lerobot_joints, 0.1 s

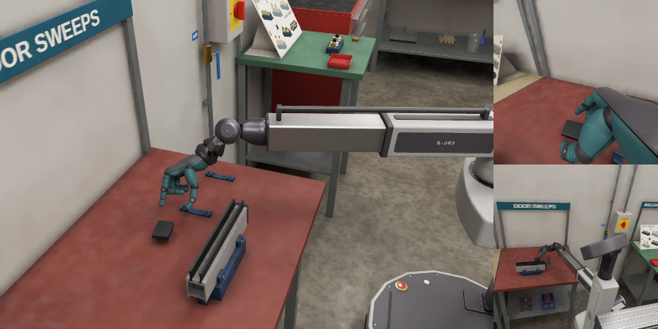R joints -18 91 277 32 -47 12, 863 388 102, -8 64 -77, 99 13 0, 32, tips 15 13 122, 15 83 123, 6 36 87, -9 31 78, -18 32 70. Torso joints 582. Base. Camera 417 1191 834, 25 -79 -56, -95 -30 0
{"j1.pos": -18.0, "j2.pos": 91.1, "j3.pos": 277.2, "j4.pos": 32.2, "j5.pos": -47.4, "j6.pos": 12.0, "grip.pos": 34, "thumb_x.pos": 15.3, "thumb_y.pos": 12.6, "thumb_z.pos": 122.2, "index_x.pos": 15.3, "index_y.pos": 82.9, "index_z.pos": 123.0, "middle_x.pos": 6.2, "middle_y.pos": 36.4, "middle_z.pos": 86.7, "ring_x.pos": -8.5, "ring_y.pos": 31.2, "ring_z.pos": 77.9, "little_x.pos": -18.4, "little_y.pos": 32.4, "little_z.pos": 70.0, "t1.pos": 581.5, "forward.pos": 0.0, "left.pos": 0.0, "turn_left.pos": 0.0}

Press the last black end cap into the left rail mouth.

{"j1.pos": -18.8, "j2.pos": 89.5, "j3.pos": 311.6, "j4.pos": 30.3, "j5.pos": -46.8, "j6.pos": 10.8, "grip.pos": 34, "thumb_x.pos": 14.8, "thumb_y.pos": 12.2, "thumb_z.pos": 122.2, "index_x.pos": 15.2, "index_y.pos": 82.5, "index_z.pos": 123.1, "middle_x.pos": 6.2, "middle_y.pos": 36.2, "middle_z.pos": 86.6, "ring_x.pos": -8.5, "ring_y.pos": 30.9, "ring_z.pos": 77.1, "little_x.pos": -18.1, "little_y.pos": 32.5, "little_z.pos": 70.5, "t1.pos": 581.5, "forward.pos": 0.0, "left.pos": 0.0, "turn_left.pos": 0.0}
